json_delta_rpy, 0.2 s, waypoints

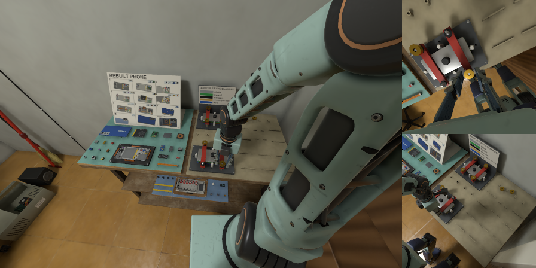R 323 37 73, 0 0 -100, -30 -95 0, 35. Base. Head 0 49. Camera -2 135 638, 66 0 -75, 0 -100 0

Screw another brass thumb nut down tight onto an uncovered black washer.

{"arm": {"position": {"x": 0.1, "y": 0.2, "z": -0.1}, "rotation": {"roll": 0.0, "pitch": 0.0, "yaw": -4.8}, "grip": 0.16}, "base": {"forward": 0.0, "left": -0.1, "turn_left": 0.0}}
